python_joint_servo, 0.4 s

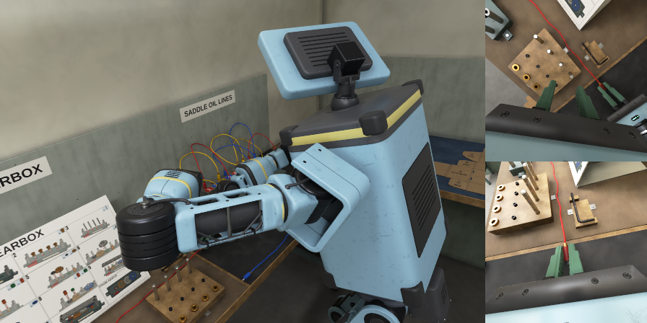R joints 83 -4 -93 67 86 -36 152, 453 225 30, 1 71 -70, 100 0 1, 11. L joints 133 70 -125 130 79 -77 -85, 383 342 151, 13 10 -99, 57 -82 0, 39. Torso joints 470. Base. Camera -240 768 760, 59 -67 -44, -77 -63 -8
right.servo_j([1.450, -0.063, -1.631, 1.165, 1.504, -0.632, 2.660])
right.gripper.move(0.011)
left.servo_j([2.318, 1.226, -2.177, 2.270, 1.386, -1.343, -1.489])
left.gripper.move(0.039)
torso.move(0.470)
base.move(0.000, 0.000, 0.000)

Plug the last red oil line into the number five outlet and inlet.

right.servo_j([1.523, -0.048, -1.631, 1.229, 1.533, -0.662, 2.719])
right.gripper.move(0.000)
left.servo_j([2.316, 1.224, -2.178, 2.268, 1.386, -1.342, -1.489])
